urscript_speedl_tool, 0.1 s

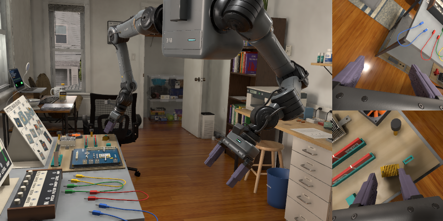R -316 446 1742, -46 88 9, 20 0 98, 46. L 172 346 881, -59 80 -10, -51 -28 81, 94. Camera 517, 1 18 98, 100 -3 0

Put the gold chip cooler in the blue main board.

speedl(in_tool([0.000, 0.000, 0.000, 0.00, 0.00, 0.00]), a=5) # right
rq_move(130) # right
speedl(in_tool([0.000, 0.000, 0.000, 0.00, 0.00, 0.00]), a=5) # left
rq_move(0) # left
